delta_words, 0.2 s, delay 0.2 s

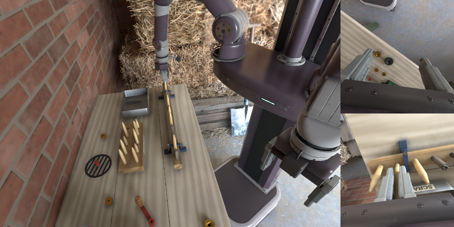R -80 576 931, 1 100 -1, 11 -1 -99, 12. L 226 409 207, 0 100 0, 56 0 -83, 94. Base. Camera 684, -6 67 74, 100 9 0

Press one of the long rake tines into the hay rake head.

R down 8 tipaway 0 close 12 L right 0 B500500500
